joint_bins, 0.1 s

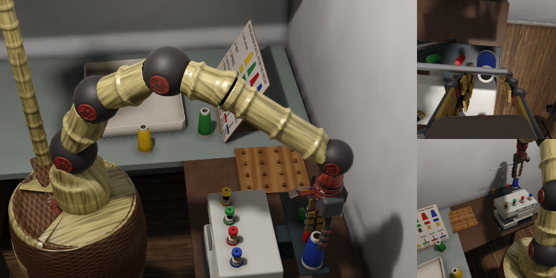R joints 45 26 20 71 0 64 -31, 508 -481 309, 0 1 -100, -25 -97 -1, 47. Torso joints 253. Base. Camera -168 -1185 1521, 33 65 -69, 89 -46 0

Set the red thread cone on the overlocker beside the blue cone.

128 127 127 127 128 131 128 91 128 128 128 128
